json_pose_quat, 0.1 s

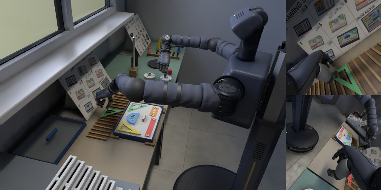R 520 -280 112, 0 0 -100, -34 94 0, 22, tips 15 21 124, 15 72 126, 6 43 74, -10 40 66, -22 39 60. L 684 162 51, 3 1 -100, -97 -25 -4, 7, tips 15 -31 123, 15 -62 124, 6 -43 72, -10 -40 64, -21 -39 58. Base. Camera -28 1054 816, 40 -75 -52, -87 -49 3
{"right": {"position": [0.520, -0.280, 0.112], "rotation": [0.000, 0.170, -0.985, 0.000], "gripper": 0.022, "thumb": [0.015, 0.021, 0.124], "index": [0.015, 0.072, 0.126], "middle": [0.006, 0.043, 0.074], "ring": [-0.010, 0.040, 0.066], "little": [-0.022, 0.039, 0.060]}, "left": {"position": [0.684, 0.162, 0.051], "rotation": [0.013, -0.791, 0.611, -0.011], "gripper": 0.007, "thumb": [0.015, -0.031, 0.123], "index": [0.015, -0.062, 0.124], "middle": [0.006, -0.043, 0.072], "ring": [-0.010, -0.040, 0.064], "little": [-0.021, -0.039, 0.058]}, "base": [0.000, 0.000, 0.000]}

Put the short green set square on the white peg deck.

{"right": {"position": [0.520, -0.281, 0.112], "middle": [0.006, 0.044, 0.074], "ring": [-0.010, 0.041, 0.065], "little": [-0.021, 0.039, 0.059]}, "left": {"position": [0.686, 0.163, 0.044], "rotation": [0.017, -0.791, 0.611, -0.014], "gripper": 0.012, "thumb": [0.015, -0.027, 0.124], "index": [0.015, -0.066, 0.125], "middle": [0.006, -0.043, 0.074], "ring": [-0.010, -0.040, 0.066], "little": [-0.021, -0.039, 0.060]}}
